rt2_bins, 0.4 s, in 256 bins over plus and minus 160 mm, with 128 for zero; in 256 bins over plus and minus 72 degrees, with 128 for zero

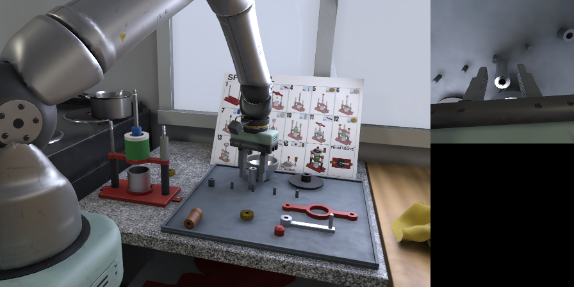R 596 -186 47, 1 1 -100, 26 97 1, 44. Camera -289 -352 414, 91 27 -30, 29 -96 1

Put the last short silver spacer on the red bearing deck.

0 128 128 128 128 128 128 254
